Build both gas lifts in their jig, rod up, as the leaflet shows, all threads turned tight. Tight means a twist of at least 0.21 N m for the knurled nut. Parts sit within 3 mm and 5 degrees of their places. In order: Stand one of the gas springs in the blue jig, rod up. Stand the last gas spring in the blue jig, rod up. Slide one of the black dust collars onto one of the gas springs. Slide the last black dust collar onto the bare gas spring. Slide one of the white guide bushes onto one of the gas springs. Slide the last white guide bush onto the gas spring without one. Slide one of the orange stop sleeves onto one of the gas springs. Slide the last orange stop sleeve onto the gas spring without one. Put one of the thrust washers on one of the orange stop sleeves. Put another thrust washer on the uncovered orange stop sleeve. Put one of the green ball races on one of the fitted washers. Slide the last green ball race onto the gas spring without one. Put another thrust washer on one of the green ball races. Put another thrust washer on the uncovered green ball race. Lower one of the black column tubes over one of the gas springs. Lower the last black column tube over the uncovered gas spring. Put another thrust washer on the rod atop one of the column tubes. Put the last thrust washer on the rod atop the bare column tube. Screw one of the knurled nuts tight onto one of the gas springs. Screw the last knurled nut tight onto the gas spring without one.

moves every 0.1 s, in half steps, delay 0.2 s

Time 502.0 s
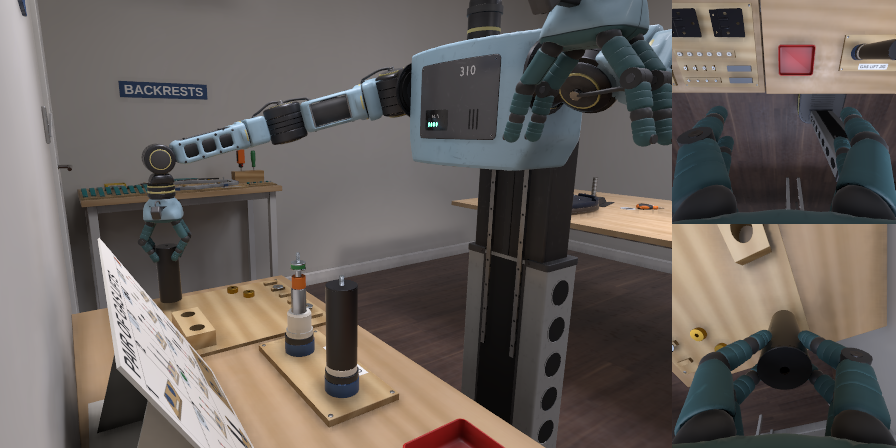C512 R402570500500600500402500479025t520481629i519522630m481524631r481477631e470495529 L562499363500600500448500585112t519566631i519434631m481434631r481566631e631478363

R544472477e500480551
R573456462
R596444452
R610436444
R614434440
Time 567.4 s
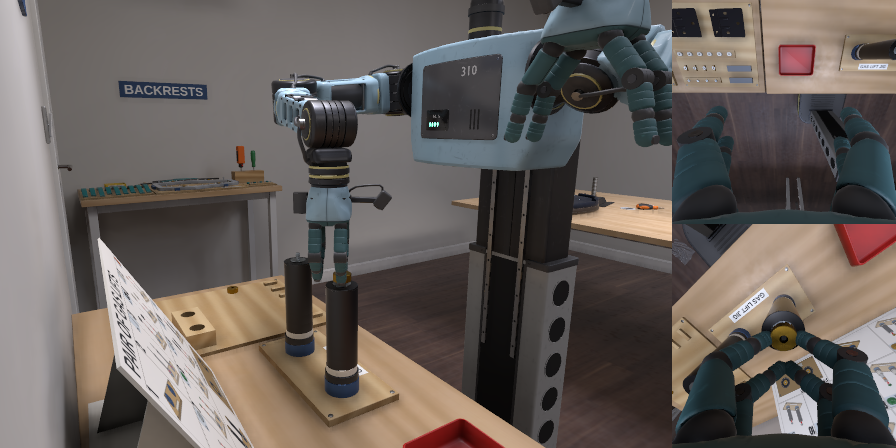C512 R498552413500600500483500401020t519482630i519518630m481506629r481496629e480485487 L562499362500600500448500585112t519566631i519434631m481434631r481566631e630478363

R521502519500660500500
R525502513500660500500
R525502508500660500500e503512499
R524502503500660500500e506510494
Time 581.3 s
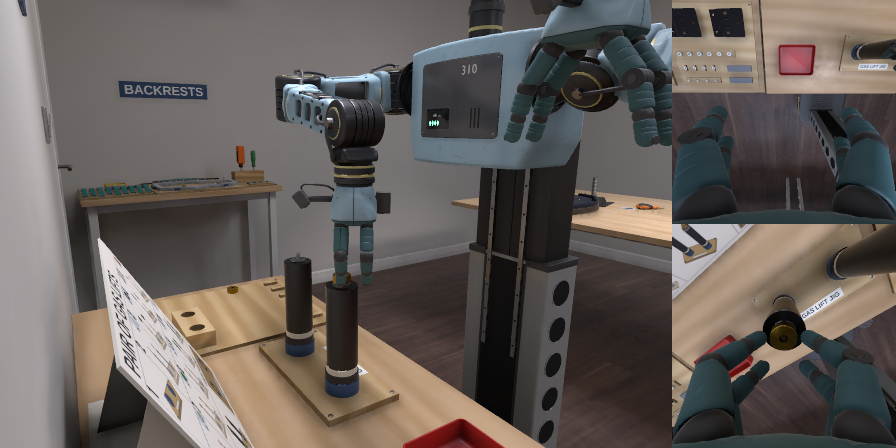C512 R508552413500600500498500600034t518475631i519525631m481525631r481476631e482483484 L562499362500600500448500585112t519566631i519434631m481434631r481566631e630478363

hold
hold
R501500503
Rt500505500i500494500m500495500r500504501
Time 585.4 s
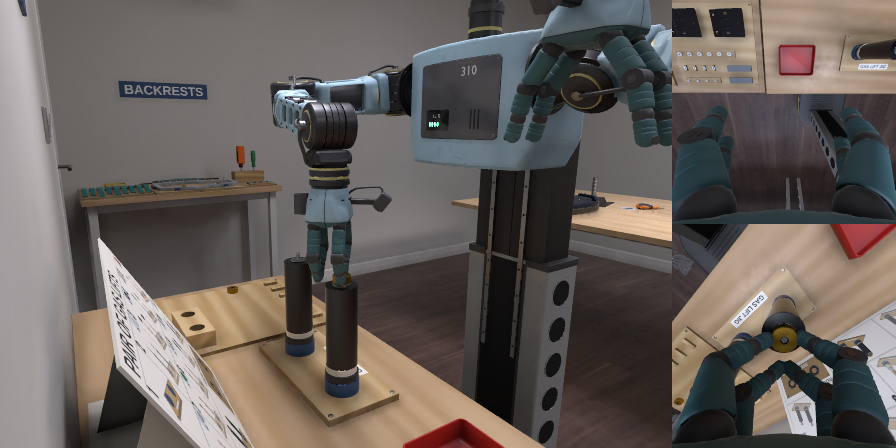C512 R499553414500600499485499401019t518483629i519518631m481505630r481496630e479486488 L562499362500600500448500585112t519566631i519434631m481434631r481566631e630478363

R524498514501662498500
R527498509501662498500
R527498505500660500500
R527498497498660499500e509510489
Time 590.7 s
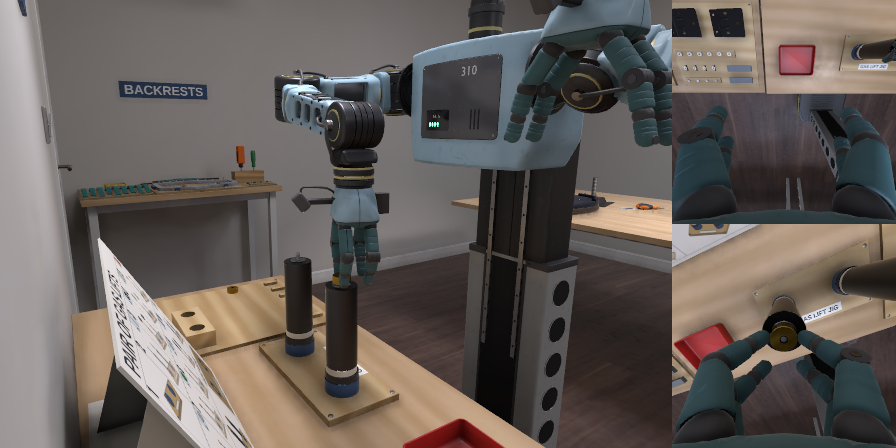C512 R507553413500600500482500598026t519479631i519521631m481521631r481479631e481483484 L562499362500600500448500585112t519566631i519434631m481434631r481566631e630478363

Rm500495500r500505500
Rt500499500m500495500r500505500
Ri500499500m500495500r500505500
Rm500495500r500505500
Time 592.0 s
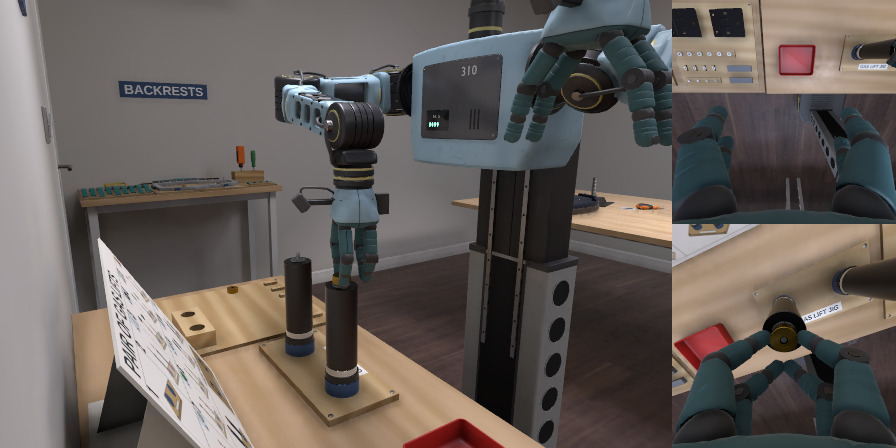C512 R507553413500600500482500598023t519480631i519520631m481505631r481494630e481484484 L562499362500600500448500585112t519566631i519434631m481434631r481566631e630478363

R503498488500592500500t500524488i500461476m500466473r500534474
R499498483500624500500t499515495i500473486m500473482r500527482e513502487
R498496480498646499500i500484492r500527483e514500480
R493498480500656500500t499509497i500480488m500468478r500531479
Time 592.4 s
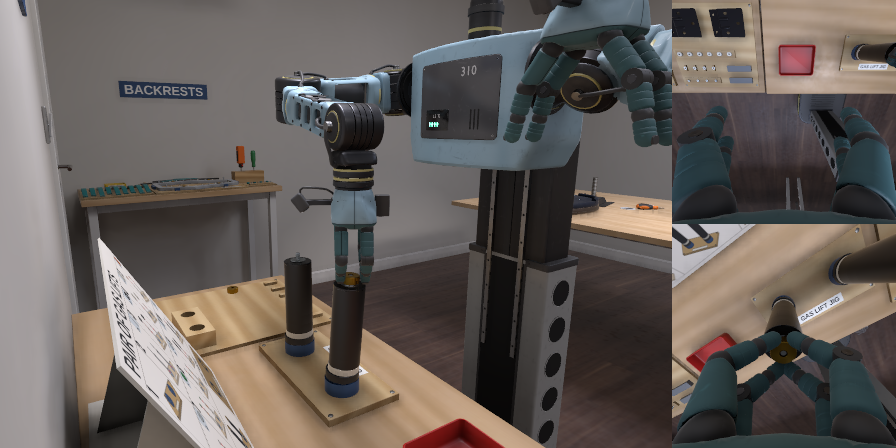C512 R507553413500600500498500600005t519490627i519511628m481504630r481495629e482484484 L562499362500600500448500585112t519566631i519434631m481434631r481566631e630478363

R488498481499660502500t500494505i500510504m500499501r500501501
R480498483499660502500i500509504
R477500489499660502500t500496505e503504499
R476500493498662499500t499500502r500501500e499502502
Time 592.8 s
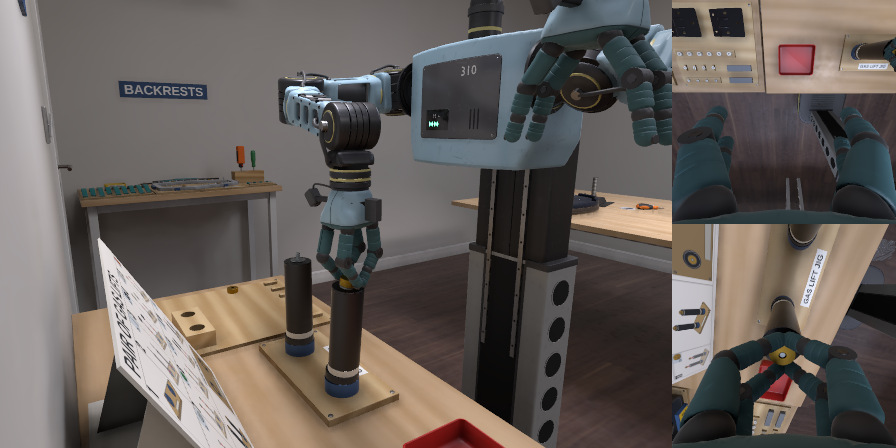C512 R506553410500600500576500565000t519495626i519506627m481506631r481495630e484485482 L562499363500600500448500585112t519566631i519434631m481434631r481566631e630478363

R477502500498662499500t500503501i500503501r500501500e496500502
R477502503498658499500t500505500
R483502506500616500500t500503499i500497499m500492497r500507497
R490502506500568500500t500515491i500475488m500473483r500527483
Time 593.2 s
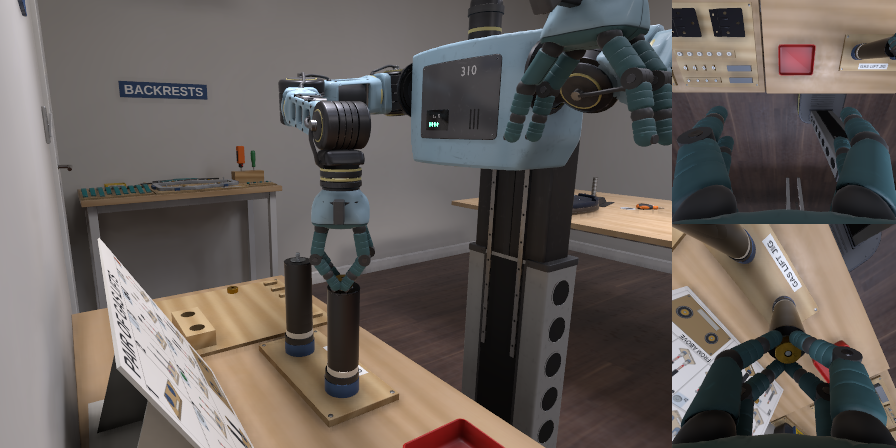C512 R502553409500600500599500483006t519491631i519514630m481507632r481493632e484485482 L562499363500600500448500585112t519566631i519434631m481434631r481566631e630478363

Rt500525482i500459472m500460466r500541466
Rt500528478i500456463m500455455r500545456
Rt499521484i500463468m500456457
Ri500462467r500544457
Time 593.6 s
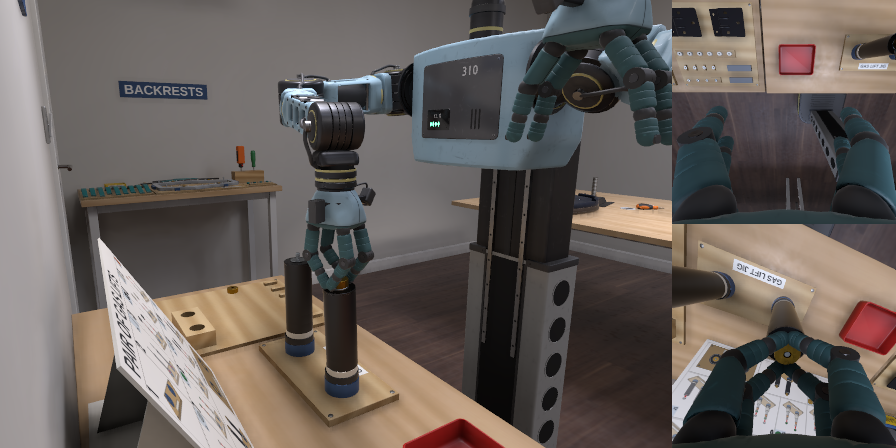C512 R501553409500600501578500438000t519501626i519507628m481504631r481495631e483486483 L562499363500600500448500585112t519566631i519434631m481434631r481566631e630478363

hold
R500500500
Ri500461466
Ri500461465
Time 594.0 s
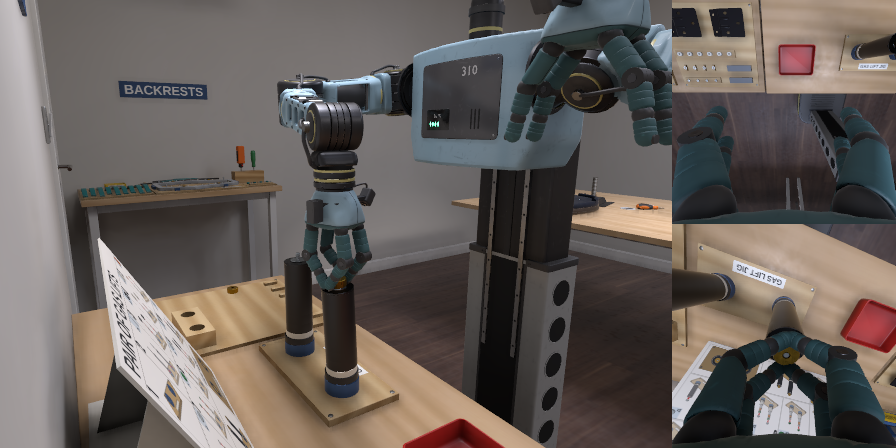C512 R501553410500600501577500437000t520502625i519508629m481504631r481495631e483486483 L562499363500600500448500585112t519566631i519434631m481434631r481566631e630478363

R499500502
hold
R499498502
R498488499
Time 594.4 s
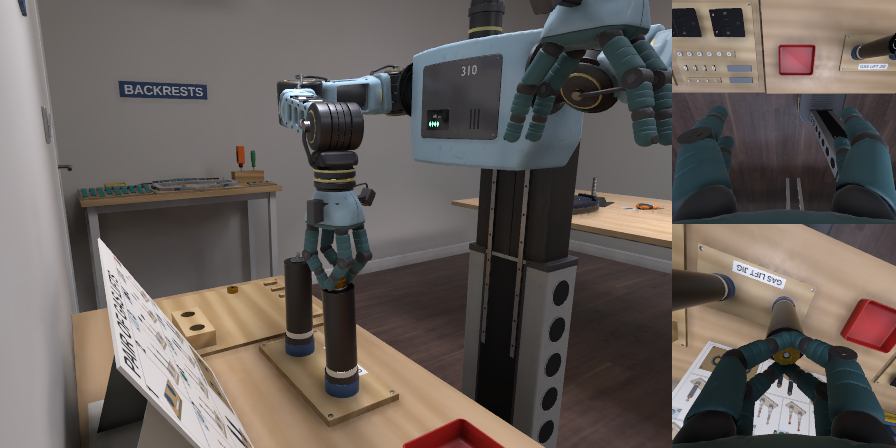C512 R501553410500600501577500437000t520503625i519508629m481504631r481495631e483486483 L562499363500600500448500585112t519566631i519434631m481434631r481566631e630478363

R498480499
R498472499
R499470502
R498478503
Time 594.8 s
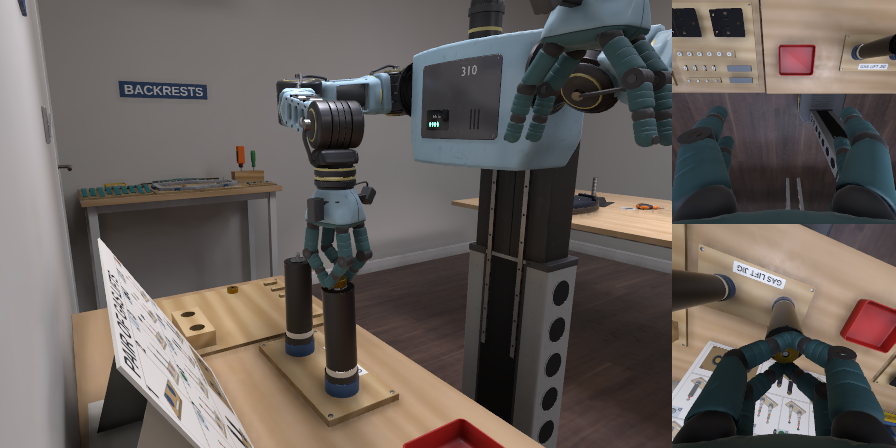C512 R501552410500600501577500437000t520503624i519508629m481503631r481496631e483485483 L562499362500600500448500585112t519566631i519434631m481434631r481566631e630478363

hold
hold
Ri500460464
hold
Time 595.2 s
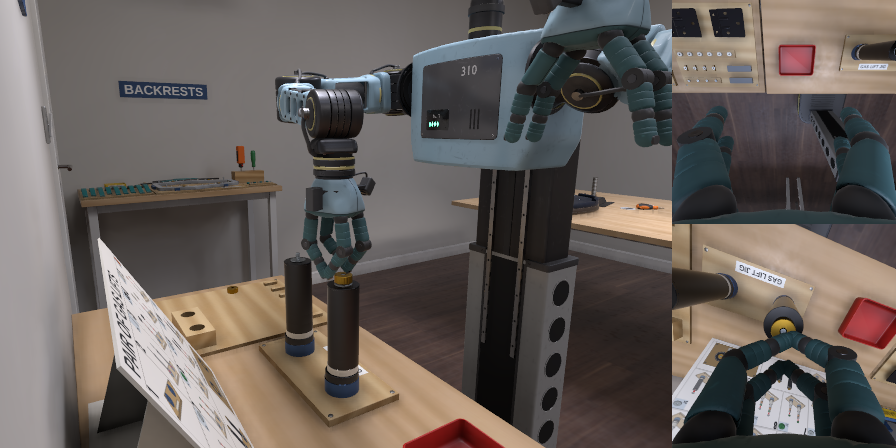C512 R500549409500600500577500437000t519503624i519509630m481503631r481496631e482484483 L562499362500600500448500585112t519566631i519434631m481434631r481566631e630478363

Rt499518487
Rt499518486m500457456r500542457
Rt499514489i500464470m500461463r500539464
Rt499510493i500469477m500466471r500534471
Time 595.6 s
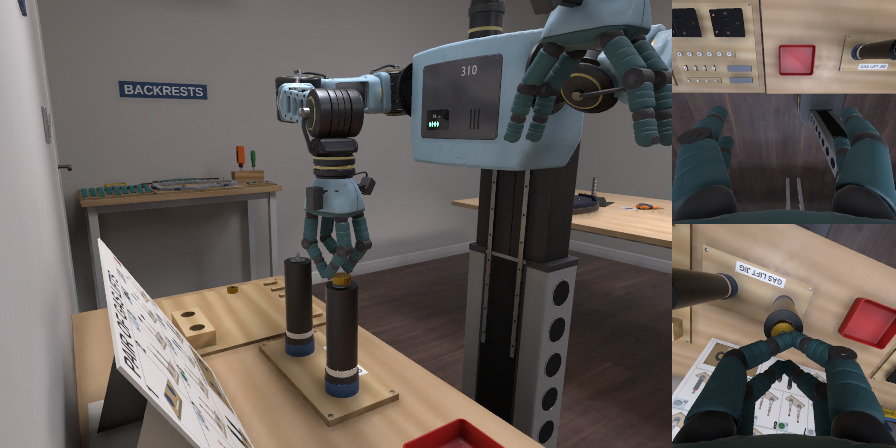C512 R501548409500600500578500437000t519503624i519510630m481504631r481496631e482484483 L562499362500600500448500585112t519566631i519434631m481434631r481566631e630478363

Rt500504496i500476482m500473477r500527478
Rt500488503i500495495m500495493r500505493
Rt500472506i500515502m500519500r500480500
Rt500469507i500521503m500525502r500474502
Rt500479504r500478503
Rt500492501i500511501m500512501r500488501
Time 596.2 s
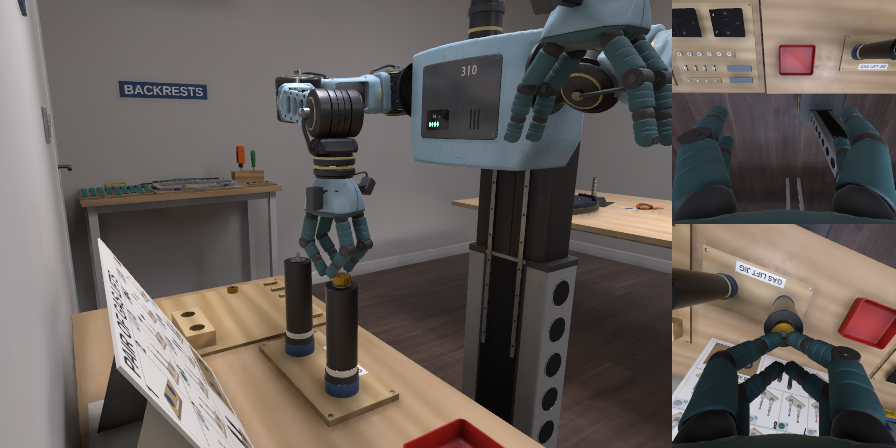C512 R501548409500600500578500437003t519491626i519510629m481508629r481493628e482484483 L562499362500600500448500585112t519566631i519434631m481434631r481566631e630478363

Rt500499500i500503500m500504500r500496500
Rr500499500
Rt499501501i500499500m500499500r500501500
hold
Rt500502501
Rt500501500i500499500m500499500r500501500
R499498502t500501500m500499500r500501500
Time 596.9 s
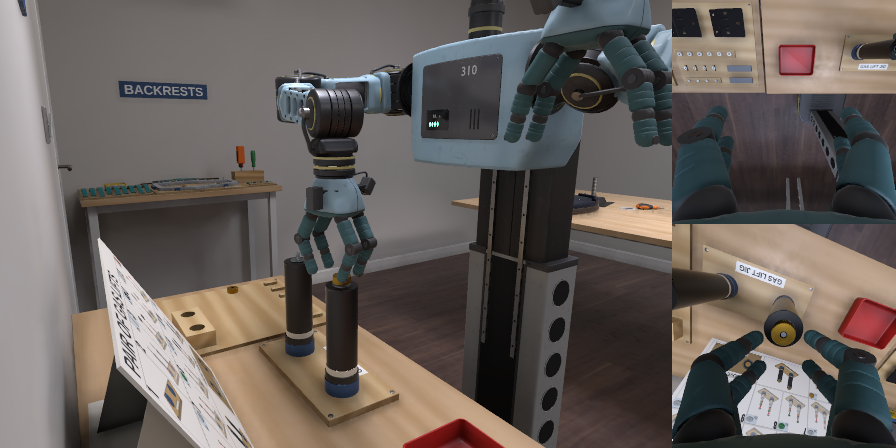C512 R501548409500600500578500437040t518472631i519528632m481528631r481472631e482484483 L562499362500600500448500585112t519566631i519434631m481434631r481566631e630478363

R497498498i500499499
Rt500501500i500498499m500499500r500501500
R498498499i500499499m500499500r500501500
hold
hold
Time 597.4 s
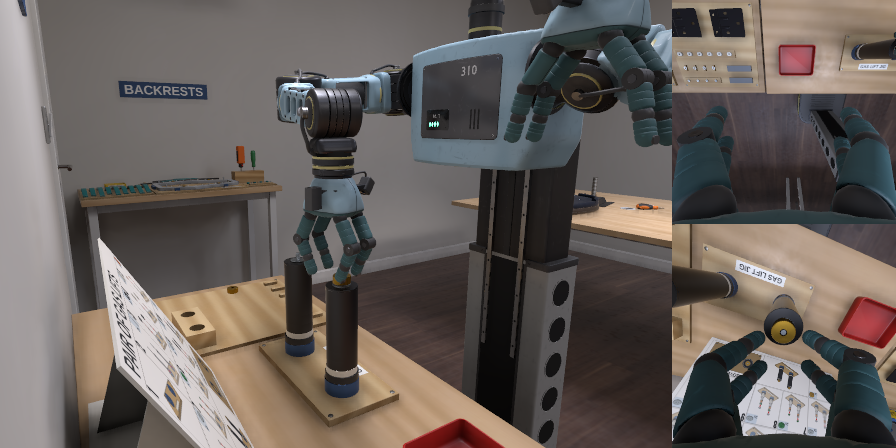C512 R500548409500600500578500437037t518473631i519526631m481527631r481473631e483484483 L562499362500600500448500585112t519566631i519434631m481434631r481566631e630478363

R500508504
R500518504
R500524504
R500522504
R501516505
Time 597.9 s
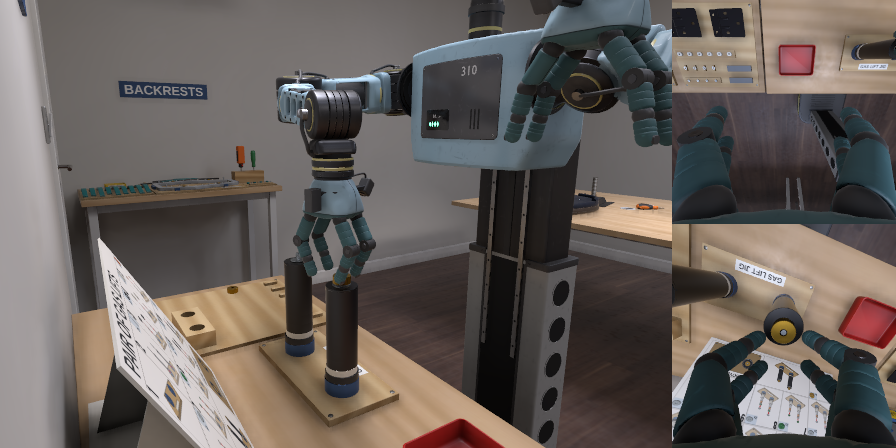C512 R500549409500600500578500437036t518474631i519526631m481527631r481473631e483484483 L562499362500600500448500585112t519566631i519434631m481434631r481566631e630478363

hold
hold
R501500503
hold
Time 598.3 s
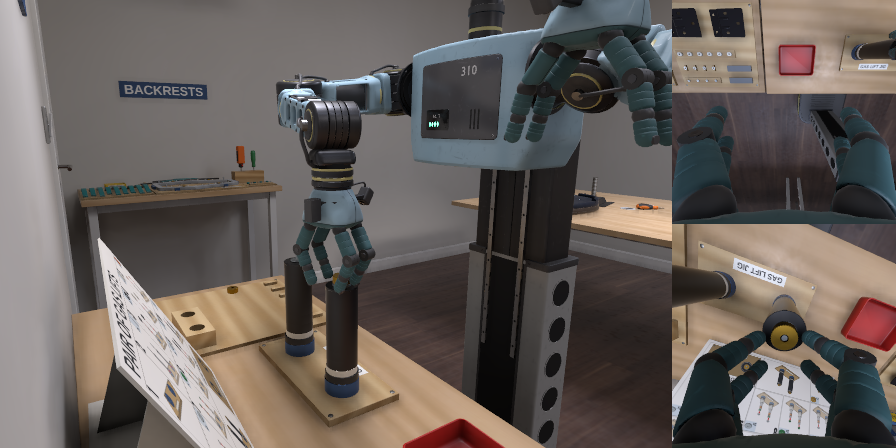C512 R500553409500600500578500437036t518474631i519526631m481527631r481473631e483486483 L562499362500600500448500585112t519566631i519434631m481434631r481566631e630478363

hold
R501496503t500503499i500497499m500496499r500504499
R501496503500496500500t500507498i500491498m500490497r500510497
R503496502500478500500t500501500i500499500m500499500r500501500
R507498500500454500500t500498501
R513498498500420500500
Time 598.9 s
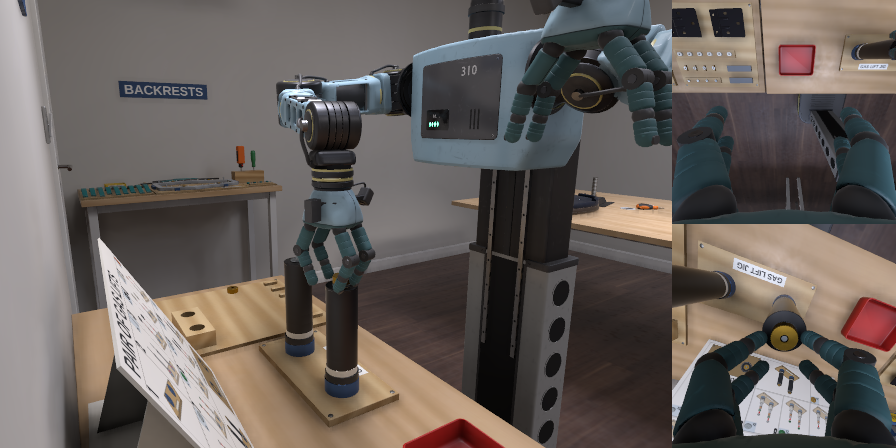C512 R500553409500600500578500437031t518477630i519523630m481523630r481477630e483486483 L562499362500600500448500585112t519566631i519434631m481434631r481566631e630478363

R518498497500392500500i500502501e509494489
R522498499500374500500e508494491
R522498502500366500500e506492494
R522500506500362500500e504494493
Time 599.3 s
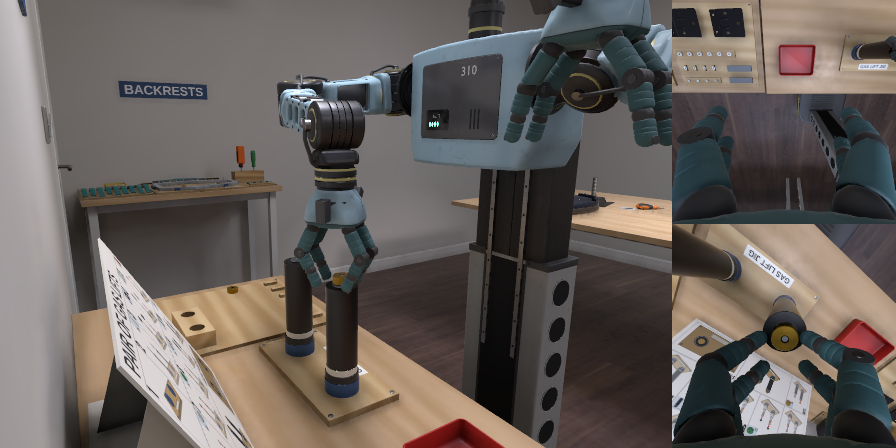C512 R501552408500600501595500468033t518475631i519524631m481524631r481476631e484486482 L562499362500600500448500585112t519566631i519434631m481434631r481566631e630478363

R522500510498360499500
R520498514498360499500
R518498517498360499500
R514498520500360500500e494492506
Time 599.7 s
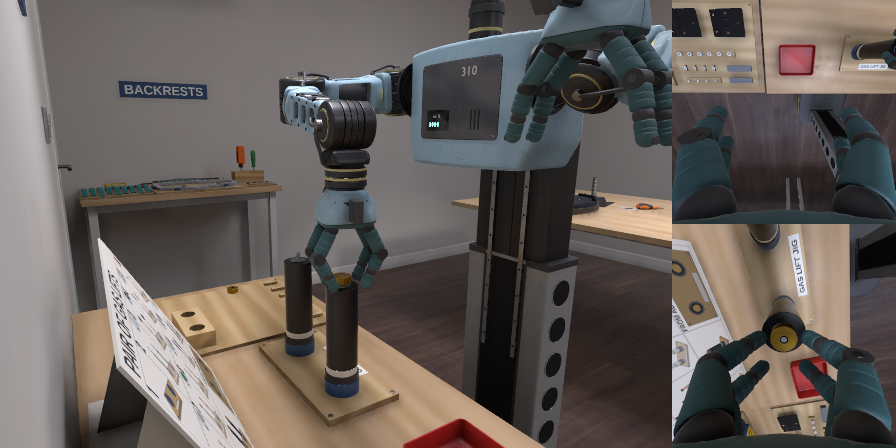C512 R504552408500600501595500532034t518475631i519525631m481525631r481475631e484485481 L562499362500600500448500585112t519566631i519434631m481434631r481566631e630478363

R511498520500364500500
R507498520500382500500
R503500518500406500500
R502500513500440500500
